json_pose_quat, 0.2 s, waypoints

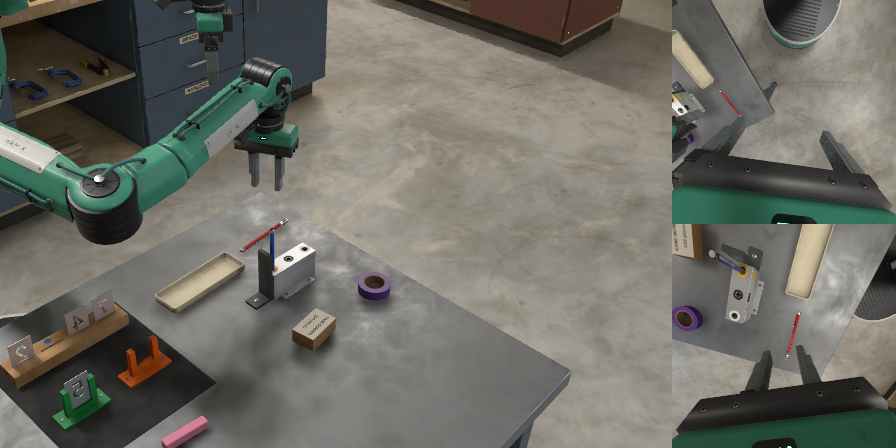R 664 -250 157, 0 -2 -100, -91 42 0, 36. L 578 -23 296, 0 0 -100, 0 100 0, 110. Camera 535 -1533 983, 17 80 -58, 98 -18 4
{"right": {"position": [0.664, -0.250, 0.157], "rotation": [0.006, 0.540, -0.841, 0.006], "gripper": 0.036}, "left": {"position": [0.578, -0.023, 0.296], "rotation": [0.001, 0.000, -1.000, -0.001], "gripper": 0.110}}

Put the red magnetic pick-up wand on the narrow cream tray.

{"right": {"position": [0.665, -0.225, 0.139], "rotation": [0.002, 0.426, -0.905, 0.003]}, "left": {"rotation": [0.001, 0.000, -1.000, 0.000]}}
